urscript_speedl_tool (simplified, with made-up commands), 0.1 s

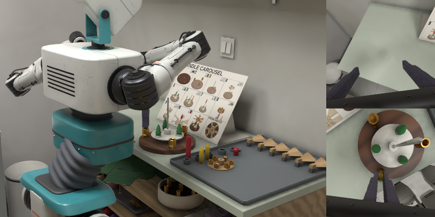R -60 543 1659, 1 100 0, -7 0 -100, 14. L -286 459 1931, 24 87 44, 88 0 -48, 128. Base. Camera 618, 1 28 96, 100 -2 0

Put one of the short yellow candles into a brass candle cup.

right: speedl(in_tool([0.000, 0.000, 0.000, 0.00, 0.00, 0.00]), a=5)
right: rq_move(205)
left: speedl(in_tool([0.000, 0.000, 0.000, 0.00, 0.00, 0.00]), a=5)
left: rq_move(0)
set_base([0.000, 0.000, 0.00])
